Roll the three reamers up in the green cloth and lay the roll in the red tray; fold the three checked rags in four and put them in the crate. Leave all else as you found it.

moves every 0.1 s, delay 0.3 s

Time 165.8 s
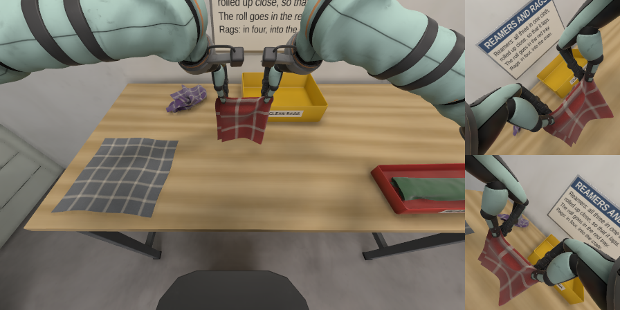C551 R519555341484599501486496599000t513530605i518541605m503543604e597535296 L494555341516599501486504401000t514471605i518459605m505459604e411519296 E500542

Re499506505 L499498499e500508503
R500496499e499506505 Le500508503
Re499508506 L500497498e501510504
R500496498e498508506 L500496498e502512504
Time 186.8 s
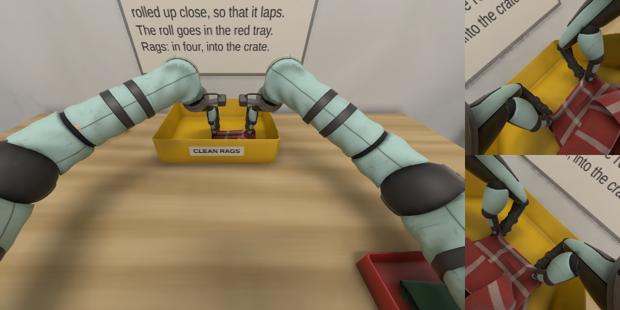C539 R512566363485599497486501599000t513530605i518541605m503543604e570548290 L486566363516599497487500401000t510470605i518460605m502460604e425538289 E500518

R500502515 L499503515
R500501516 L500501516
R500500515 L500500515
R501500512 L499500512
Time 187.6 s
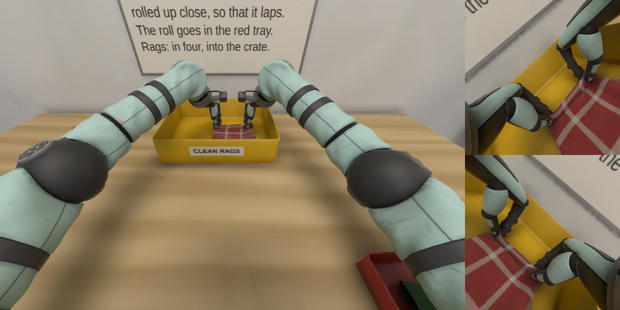C539 R512570378484599497486501599000t513530605i518541605m503543604e554542291 L487570378516599497487499401000t510470605i518460605m502460604e443538290 E500518

hold
Ri497481489 Lt506470486
R501498498501500500500t502522490i498488494m500498498 L499499498502500500500t505479491i498511494m502503498
R501498499503500500500t500505497i500503499m500507500 L499498499t503495498i499496500m501493500
R501498499503500501500t499493499i499513501m500512501 L499497499503500500500t502507500i500486501m501486501
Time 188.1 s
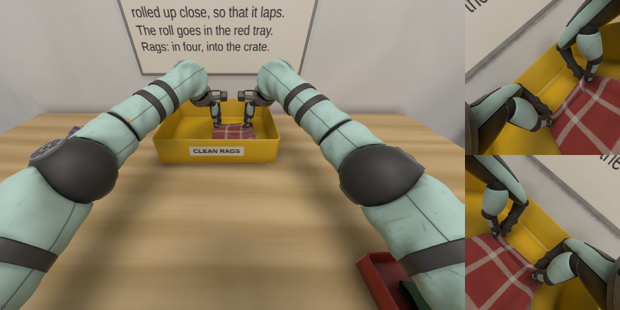C539 R512570380485599498486500599000t513530605i518541605m503543604e551541291 L487570380516599498487500401000t510469605i518460605m502460604e446538290 E500518

R501497499503500501500t499490500i499515500m500512502 L500497499503500500500t502510500i500485500m501485501
R500497499503500500500t499489501i499514500 L499498499503501499500t502512500i500486499m501489501
R501498499503500500500t500495501i500506500 L500497499503501499500t500506500i500494499m500495500
R500498499503500501500t500499500i500501500m500501500 L500497499503500500500t500501500i500499500m500499500
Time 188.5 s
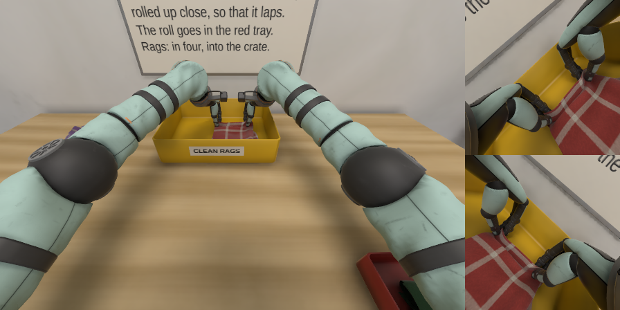C539 R512570381484599500486497599004t513531604i518546605m503549604e552541291 L486570381516599501487503401002t512469604i518454605m503453604e445538290 E500518

R501497499503500501500 L500497499503500500500
R501498499 L500498499503500499500
R500498499502500500500 L499498499
L499498498501500500500
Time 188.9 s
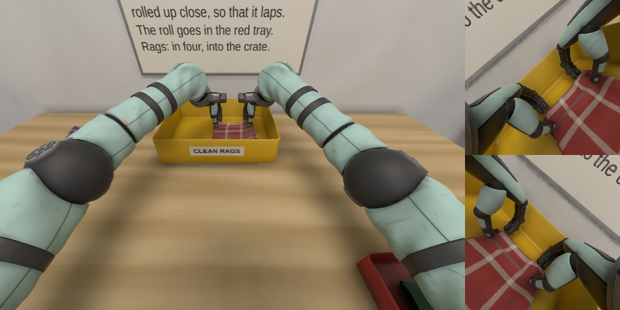C539 R512569382484599505486493599023t512521605i518558605m503557606e553542291 L486569382516599505486507401024t513479604i518443605m503443605e444539290 E500518

L500498497501500500500
hold
hold
hold
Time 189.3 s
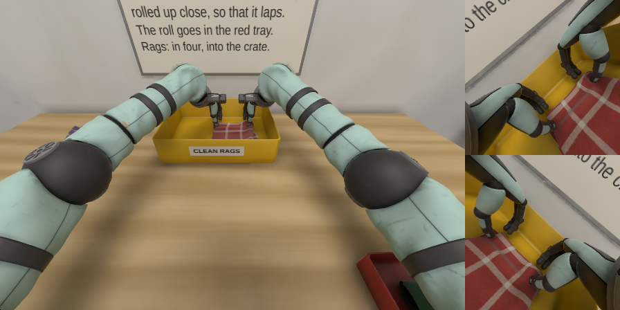C539 R512569383484598508486490599022t513522604i518557605m503557605e554543291 L486569383517598507486510401022t513478604i518443605m503443605e443539290 E500518

hold
R501498496 L500498496
R502498495 L500498495
R502498495
L500499496
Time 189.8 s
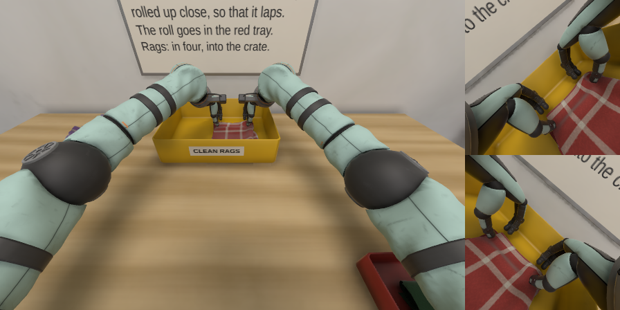C539 R512569383484598508486490599022t513522604i518557605m503557605e554543291 L486569383517598508486510401022t513478604i518443605m503443605e443539290 E500518

hold
hold
R501498501504500501500 L499498501504500500500
R501497505508500502500 L499496505508500499500
R501493506509500501500 L500493506508500498500
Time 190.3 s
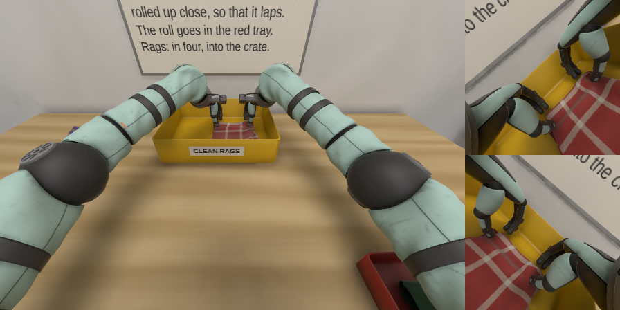C539 R512569383484598508486490598022t513522604i518557605m503557605e555543291 L487569383517598508486510401022t513478604i518443605m503443605e442539290 E500518

R500488504508500501500 L499488504508500499500
R500483501505500501500 L499483500
R500480498 L500480498
R500479496499500500500 L500479496
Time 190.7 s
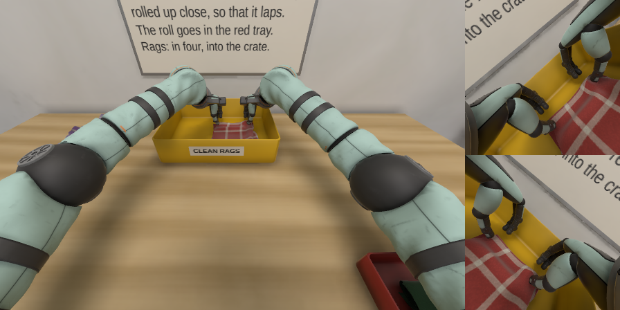C539 R513568386482597517486481597022t513522604i518557605m503557605e557545291 L486568386518597516487519403022t513478604i518443605m503443605e440540290 E500518

R501480495498500500500 L500480495498500500500
R500481493498500499500 L500481493497500500500
R500481491497500499500 L500481491497500500500
R500481489497500500500 L499481489498500500500
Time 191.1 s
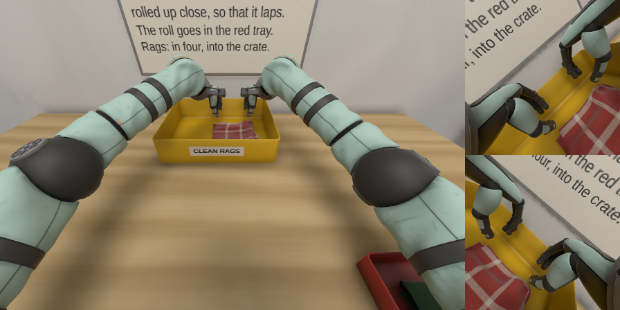C539 R513560387481596520486477596022t513522604i518557605m503557605e556541291 L486560387518596520487523404022t513478604i518443605m503443605e441537290 E500518

R500481487498500500500 L499481487498500501500
R501482485497500499500 L500481485497500501500e498489497
R501483484 L500483484497500500500
R500486485498500500500 L499486486498500500500
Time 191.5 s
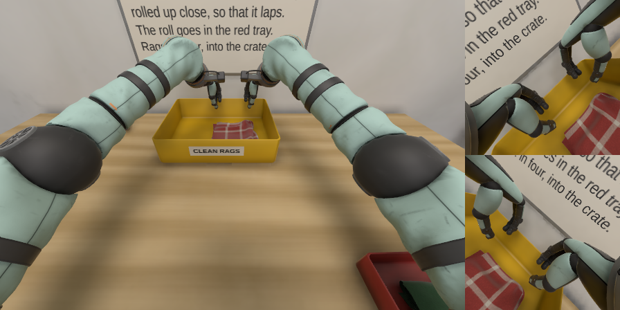C539 R512553385482597516486481597022t513522604i518557605m503557605e554536290 L486553385518597516487519403022t513478604i518443605m503443605e442532290 E500518

R500490488 L500490489498500500500
R501494493499500500500 L500494493
L500497496
hold
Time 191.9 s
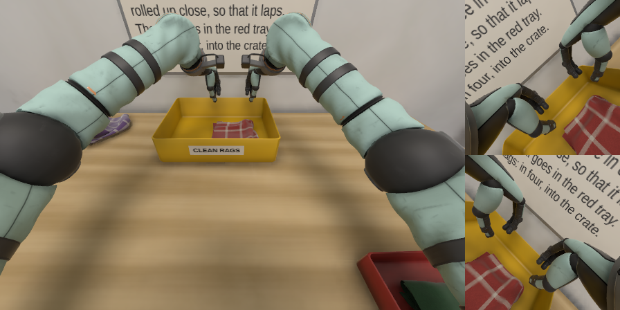C539 R513545379483598513486485598022t513522604i518557605m503557605e558534290 L486545379518598513486515402022t513478604i518443605m503443605e439528289 E500518

hold
R500498497
hold
hold
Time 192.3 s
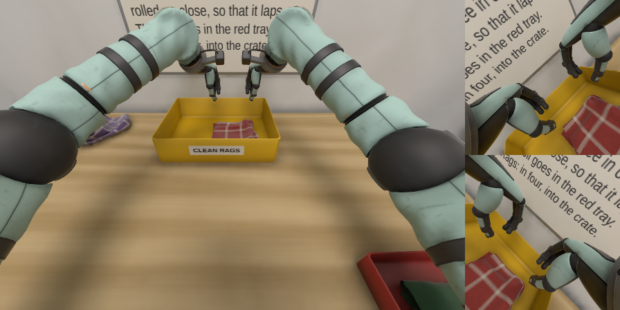C539 R513544378483598512486486598022t513522604i518557605m503557605e558533290 L486544377518598511487514402022t513478604i518443605m503443605e438527289 E500518

L501498498
hold
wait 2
R502497489499500499500t500494500i500505500m500505500 L496497488500500502500t500506500i500494500m500494500
R505495479499499497500t500489500i500511500m500511500e516503500 L493495477499500504500t500511500i500489500m500489500
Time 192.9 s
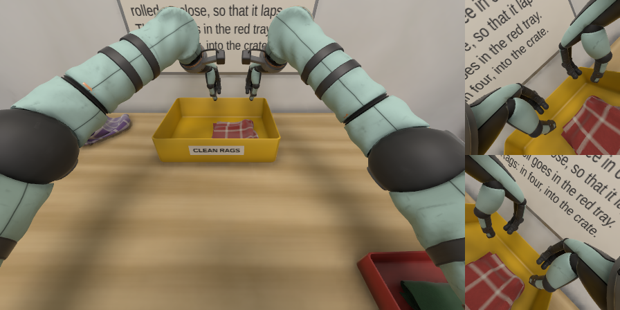C539 R513544377483598512486486598022t513522604i518557605m503557605e558533290 L487544377518598511487514402022t513478604i518443605m503443605e439527289 E500518

R508494472499499495500e522504499 L490494469498501505500
R510494466498500495500i500506500e524504498 L489494463497501506500
R510496465497499495500 L488496460497501506500
R511496466497499494500 L489496461497501506500
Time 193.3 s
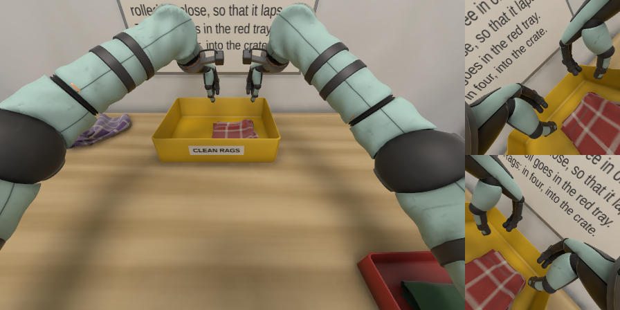C539 R513543375484598511486487598028t512519604i518560605m503560605e563534290 L486544374516598511486513402028t513480604i518440605m503440605e433526288 E500518

R511497466497499494500 L488497461496501506500
R512497466496499495500 L489497461496502505500
R512498466496498496500 L489498461497503504500
R513499466497497497500 L488499461497504502500
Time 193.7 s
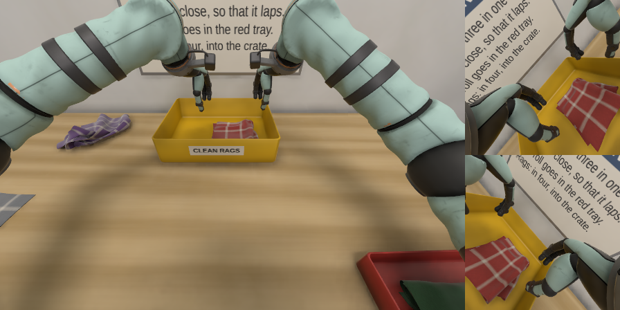C539 R519542359493599509483490598044t512511604i518568606m503568605e575536289 L480542357506599508484509402044t513489604i518433605m503432605e419524284 E500518

R514500466498495498500 L488500461497505501500
R514500467497494499500 L489501460497505500500
R514501467497495500500 L490502460497505500500
R515502467497495500500 L489502461497505501500
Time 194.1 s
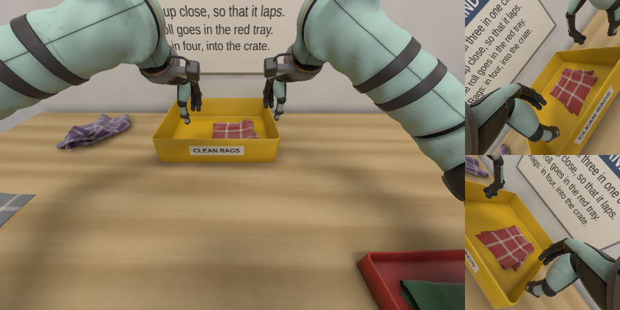C539 R524542345499600506480494598044t512511604i518568606m503568605e585535285 L475542340501600505480505402044t513489604i518432605m503432605e408522279 E500518

R516503468497495499500 L489503461497505501500
R515504469497494499500 L490504462498505501500
R512503474498495500500 L492503469498504500500
R509502482498497500500 L495502478498503500500
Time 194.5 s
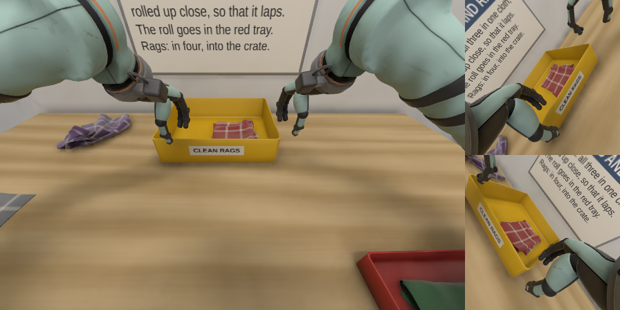C539 R531543330499600503472497596044t512511604i518568606m503568605e597535279 L470543323501600503472503404044t513489604i518432605m503432605e397521271 E500518

R505501490 L497501488
hold
hold
hold
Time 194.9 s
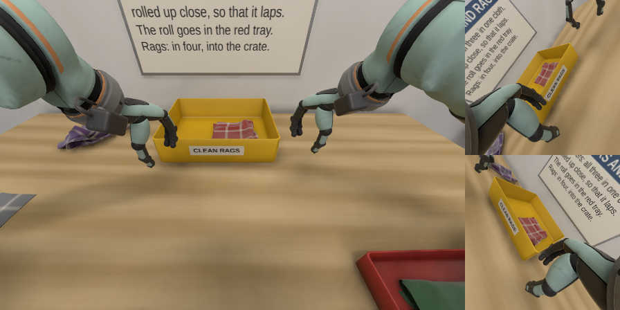C539 R536545320500600501466499594044t512511604i518568606m503568605e606535274 L467545310500600501466501406044t513489604i518432605m503432605e390520265 E500518

L500498498
hold
R500498500
hold
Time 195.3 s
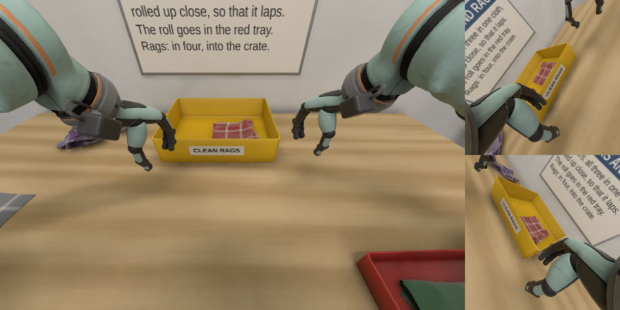C539 R536546319500600500465500594044t512511604i518568606m503568605e606535273 L466546309500600500466500406044t513489604i518432605m503432605e389520264 E500518

hold
hold
R500498499 B500501500
B499507500
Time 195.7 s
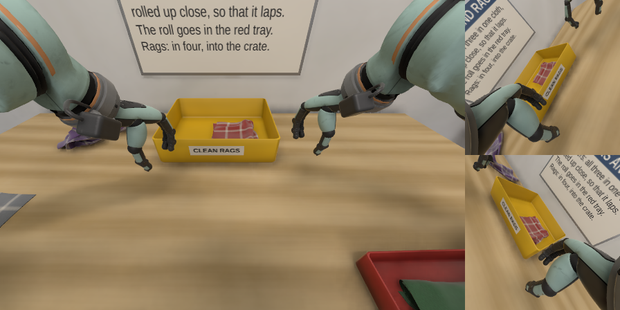C539 R536545319500600500465500594044t512511604i518568606m503568605e606535273 L466545309500600500466500406044t513489604i518432605m503432605e389520264 E500518

B498514500
B497522500
B496529500
B495536500
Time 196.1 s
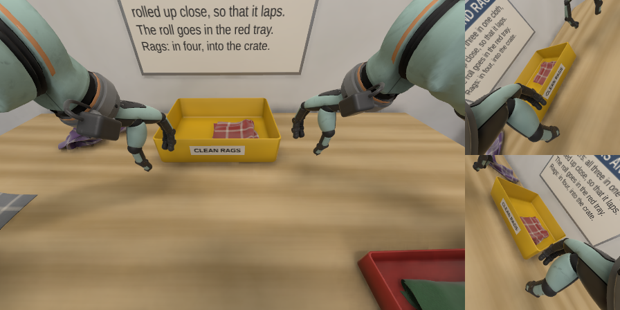C539 R536546319500600500465500594044t512511604i518568606m503568605e606535273 L466545309500600500466500406044t513489604i518432605m503432605e389520264 E500518

B495542500
B494547500
B493553501
R498498499 B492558501
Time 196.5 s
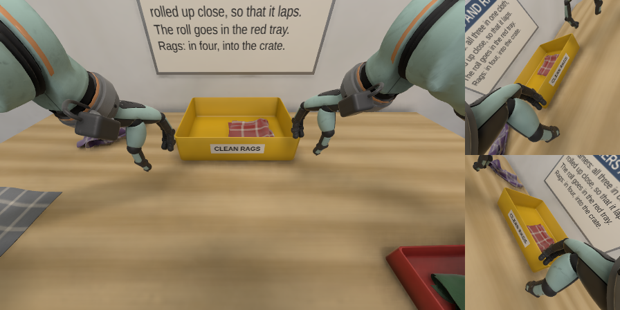C539 R536545319500600500465500594044t512511604i518568606m503568605e608535273 L466545309500600500466500406044t513489604i518432605m503432605e391520264 E500518

B492561500
B492564500
B491567500
B491569500
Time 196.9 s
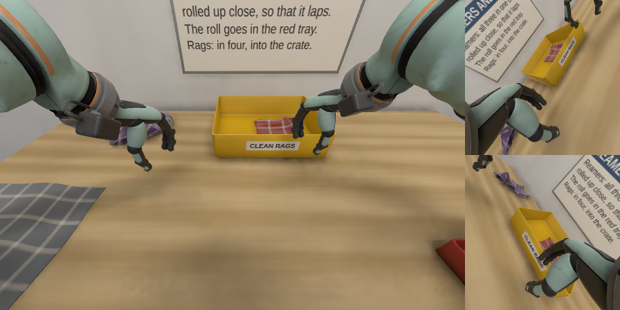C539 R536545319500600500465500594044t512511604i518568606m503568605e609535274 L466545309500600500466500406044t513489604i518432605m503432605e392520265 E500518

B491569501
B491569501
B491568500
B491566500
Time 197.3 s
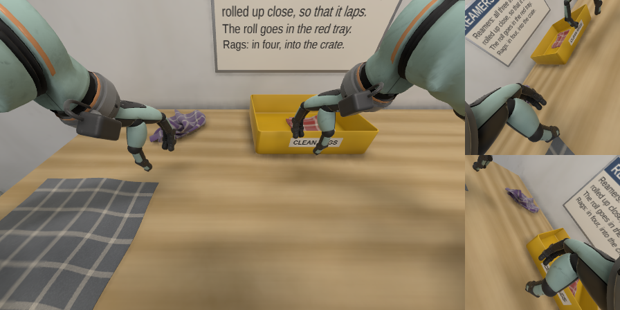C539 R536545320500600500465500594044t512511604i518568606m503568605e610535274 L466545309500600500466500406044t513489604i518432605m503432605e393520265 E500518

B491563501
B492560501
B493556500
B493552500
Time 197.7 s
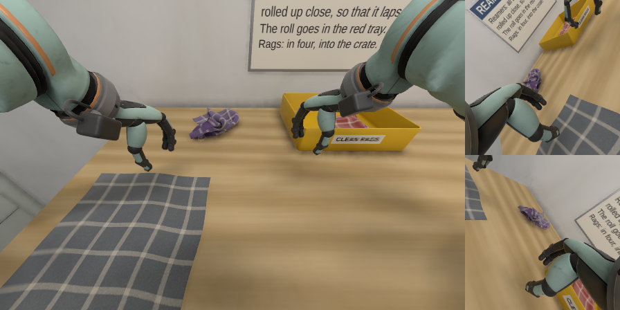C539 R536545320500600500465500594044t512511604i518568606m503568605e610535274 L466545309500600500466500406044t513489604i518432605m503432605e393520265 E500518

B494546500
B495539500
B496533500
B497527500
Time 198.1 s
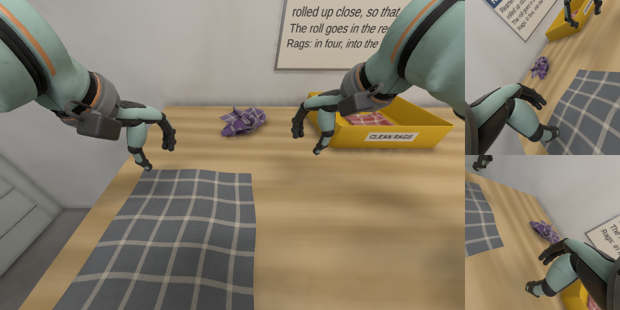C539 R536545320500600500465500594044t512511604i518568606m503568605e609535273 L466546309500600500466500406044t513489604i518432605m503432605e392520265 E500518

B497519500
B498512500
hold
hold
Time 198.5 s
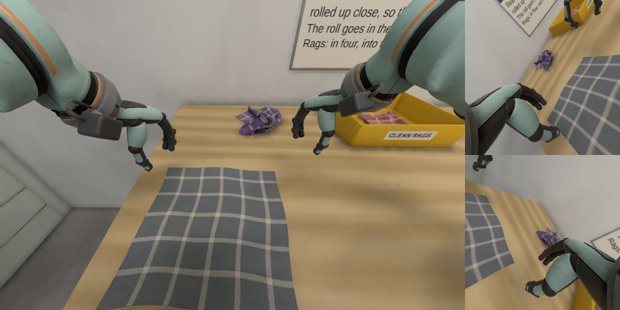C539 R536545320500600500466500594044t512511604i518568606m503568605e607535273 L466545309500600500466500406044t513489604i518432605m503432605e390520265 E500518

hold
hold
hold
hold
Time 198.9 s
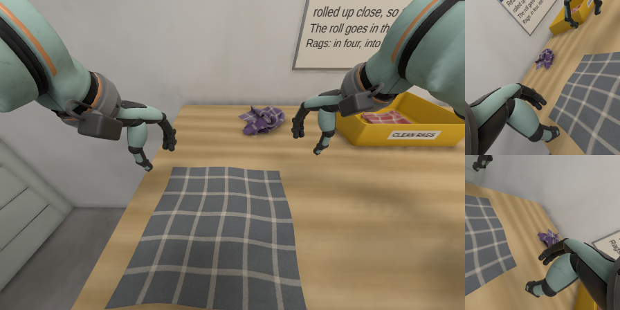C539 R536545320500600500466500594044t512511604i518568606m503568605e606535273 L466545309500600500466500406044t513489604i518432605m503432605e389520264 E500518

R500493498e501491497 L500493498e501496499
R501484497501500500500e502477491 L501485497501500500500e501487496
R500476496e501469488 L500477496e502479494
R500472495e499466488 L500472496501500500500e503475493
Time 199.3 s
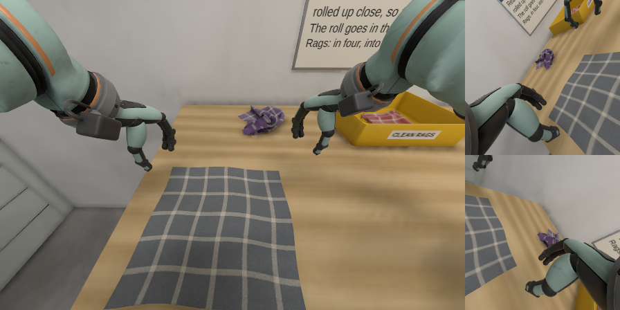C539 R536545320500600500465500594044t512511604i518568606m503568605e606535273 L466545309500600500466500406044t513489604i518432605m503432605e389520264 E500518

R500474497e498470490 L500474497e503477494
R500477500e497473492 L500477500e503478495
R499479501e497476493 L500479501e503478494
R500482500e497480494 L500482500e502481495
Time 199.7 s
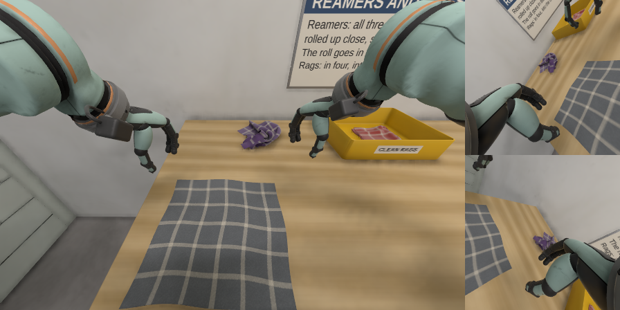C536 R536546325500600501465499594044t512511604i518568606m503568605e607533275 L466546315500600502466502406044t513489604i518432605m503432605e390522268 E500518

R500480499501500500500e498479493 L500480499e503481495
R500481499e498480494 L500481498e503482496
R500485499e497484496 L500485498e502485497
R500483500e497481495 L500483500e503482497
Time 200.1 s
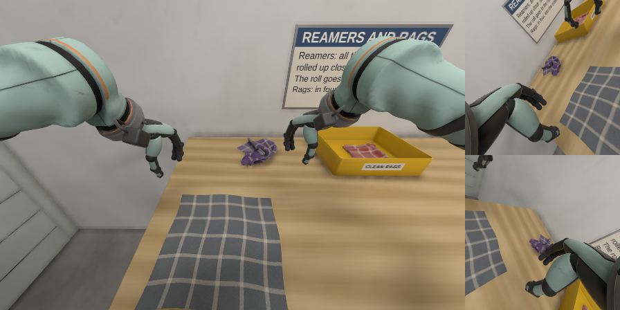C533 R536550332500600501465499594044t512511604i518568606m503568605e606532277 L466550321500600501466501406044t513489604i518432605m503432605e391523271 E500518

R500481500e496478494 L500481501e504480496
R500481499500500500500e496477495 L500481500e503480497
R500484500499500500500e496480495 L500483500500500500500e503482497
R500490501e496484497 L500490500499500500500e503486498
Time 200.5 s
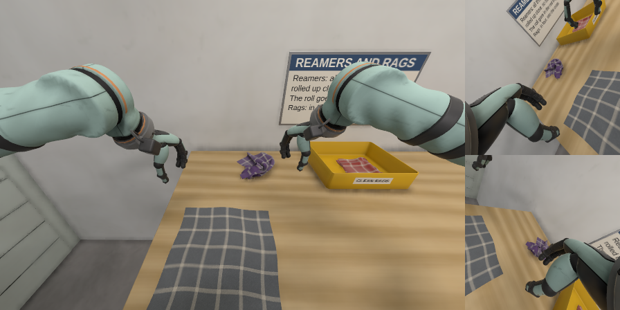C530 R536553338500600501466499594044t512511604i518568606m503568605e605534280 L466553328500600501466501406044t513489604i518432605m503432605e392526275 E500518

R500497501e499493498 L500497501
hold
hold
L500497499
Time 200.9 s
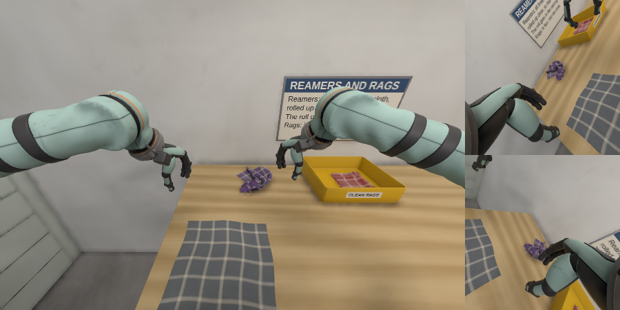C527 R536559346500600500466500594044t512511604i518568606m503568605e604536285 L466559335500600500466500406044t513489604i518432605m503432605e393529280 E500518

R500496498500500500500
E500502
E500517
E500544
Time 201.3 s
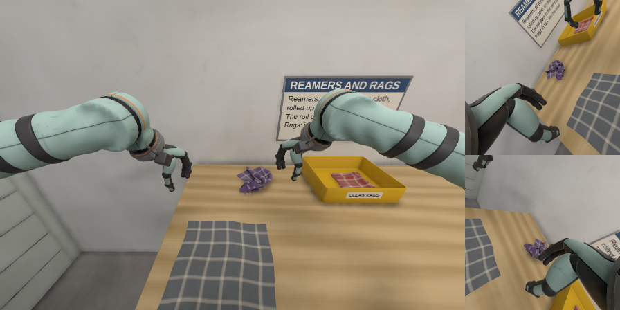C527 R536560346500600500465500594044t512511604i518568606m503568605e604536284 L466560335500600500466500406044t513489604i518432605m503432605e393530279 E500518

E500571
E500584
E500575
E500548
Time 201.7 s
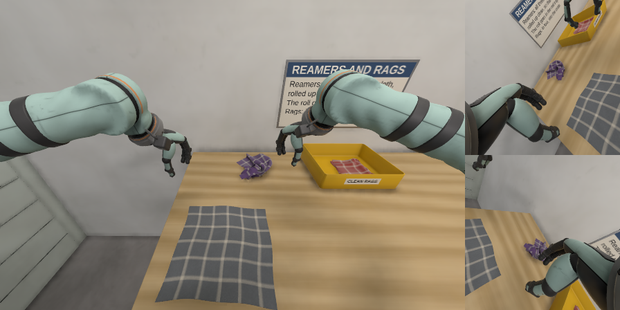C533 R536557347500600500465500594044t512511604i518568606m503568605e604534286 L466557336500600500466500406044t513489604i518432605m503432605e393527281 E500524

hold
hold
hold
hold
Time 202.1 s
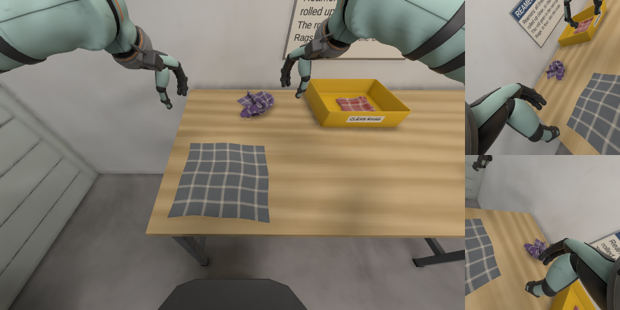C550 R536551351500600500465500594044t512511604i518568606m503568605e604528290 L466551340500600500466500406044t513489604i518432605m503432605e393521285 E500541

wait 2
R496503499500496500500 L501505491500504500500
R492509500500492500500 L503513484500509500500
R488514501500488500500 L505519479500513500500
R486518502500486500500 L506522475500515500500
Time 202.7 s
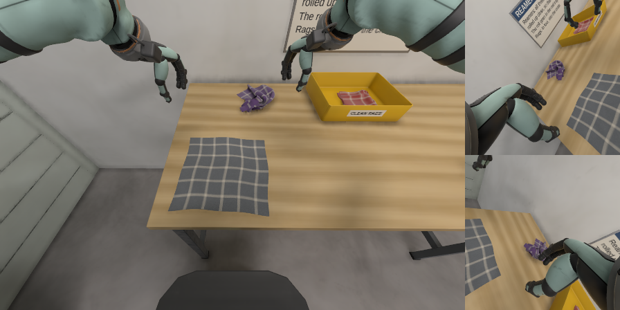C551 R536551351500600500465500594044t512511604i518568606m503568605e604528290 L466551341500600500466500406044t513489604i518432605m503432605e393521285 E500542

R485519502501485500500 L506523474500516500500
R484519501501485501500 L507523474499516500500
R483519501500485501500 L508523475499516500500
R483520502500484500500 L509523477500517500500
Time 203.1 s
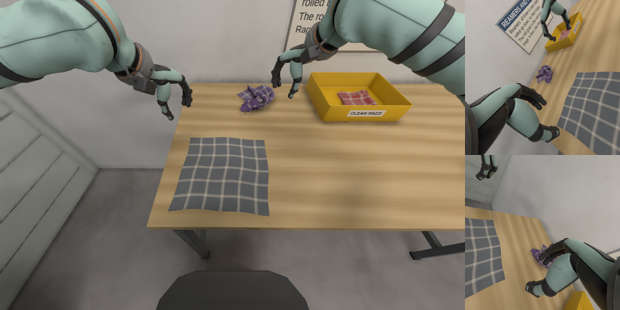C551 R531558352500600500450501587044t512511604i518568606m503568605e602533292 L468560332500600501450501414044t513489604i518432605m503432605e388526283 E500542

R482520503500484500500 L510522478500517500500
R481520503500485500500 L510521478499516500500
R480521502500485500500 L511520479499516500500
R479521502501485500500 L512518480500516500500
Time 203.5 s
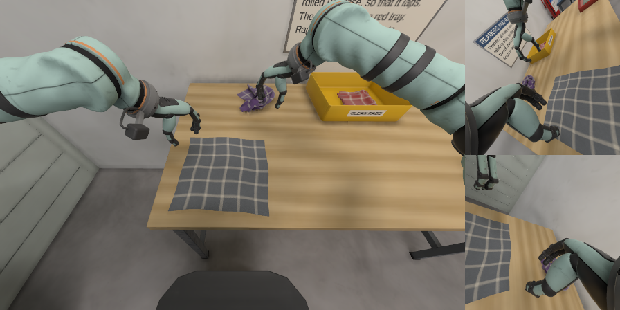C551 R525566353500600500433500574044t512511604i518568606m503568605e598542296 L471569323500600501432500427044t513489604i518432605m503432605e385533281 E500542

R478520503501485501500 L514517481500516500500
R476520503500485501500 L515516481500517500500
R476521503500485500500 L515516482499516500500
R476521503501485500500 L515517482499516500500
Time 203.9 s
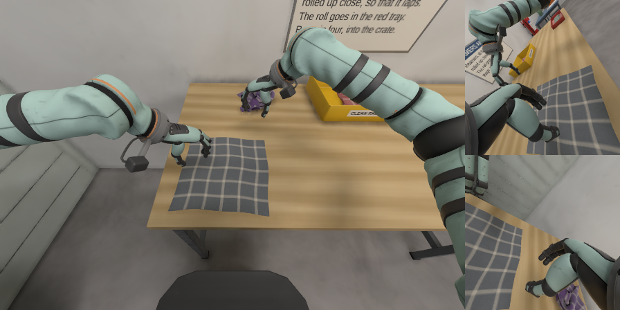C551 R516576355500600500417501556044t512511604i518568606m503568605e591550300 L476579314500600500416500446044t513489604i518432605m503432605e385540282 E500542

R477523502501485500500 L515518483500516500500
R478525502501485500500 L514520484500516499500
R481527501501486501500 L513525485500516499500
R484529501501488502500 L511528487500515499500
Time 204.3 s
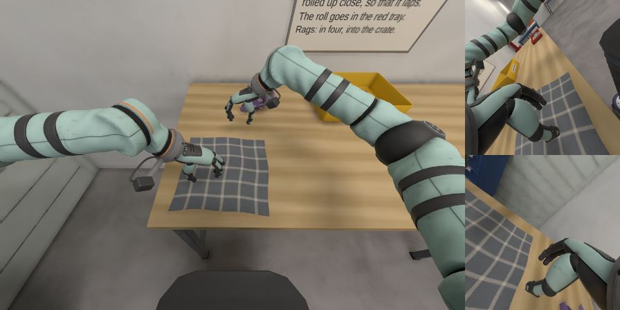C551 R504587357500600499405500532044t512511604i518568606m503568605e579557303 L483589305499600500404500473044t513489604i518432605m503432605e389547286 E500542

R488526501501492502500 L509526490500512498500
R492519500501495501500 L506521493500509498500
R497509498500497501500 L503511496
R500501498
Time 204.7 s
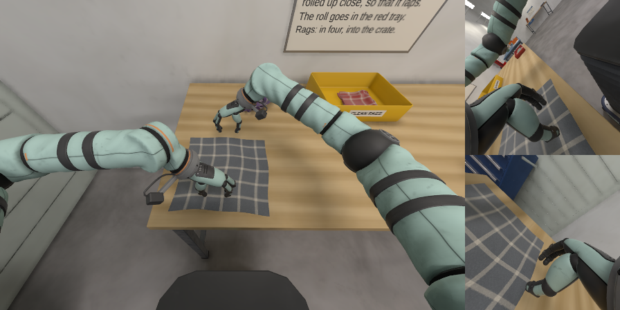C551 R496599358499600500401499513044t512511604i518568606m503568605e567564304 L488598299500600500400500494044t513489604i518432605m503432605e394557289 E500542

hold
hold
hold
hold
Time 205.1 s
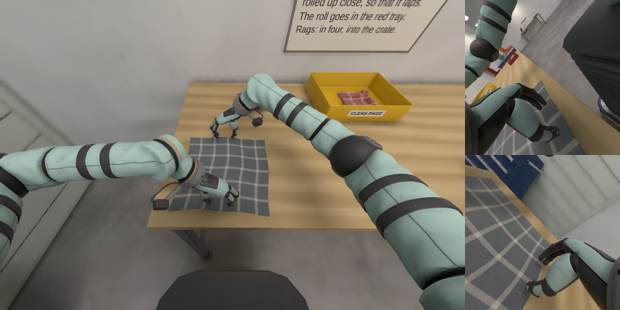C551 R493606359497600500400497505044t512511604i518568606m503568605e563566304 L491606297503600500400503505044t513489604i518432605m503432605e395562288 E500542

L500499500
hold
hold
hold
R501500499 L500500499
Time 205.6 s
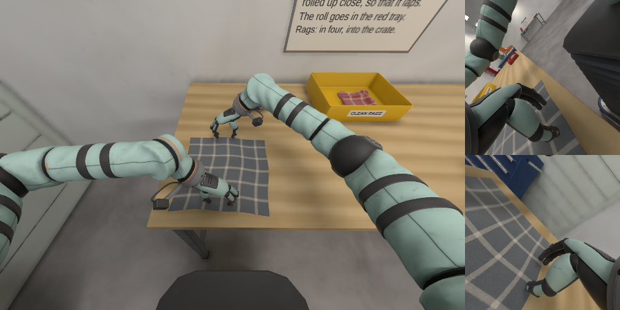C551 R493606359497600500400497505044t512511604i518568606m503568605e563566304 L490606297503600500400503505044t513489604i518432605m503432605e395562288 E500542

R501501499 L500502499
R500502498 L501503499
R500503498 L501503499
R501504499 L501504499
R501504499 L501504499
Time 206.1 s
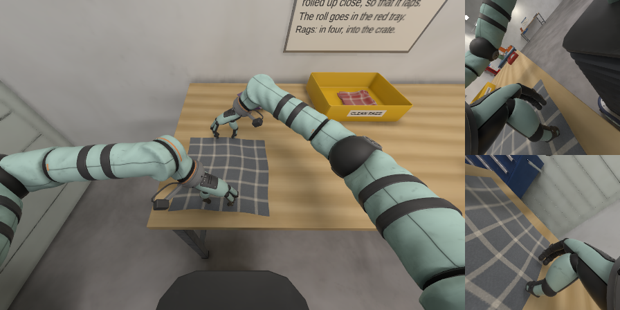C551 R493607359497600500400497505044t512511604i518568606m503568605e563567304 L490607298503600500400503505044t513489604i518432605m503432605e395563288 E500542

R500503498 L500503499
R500503498 L500503499
R501503498 L500503499
R501501499 L501502499
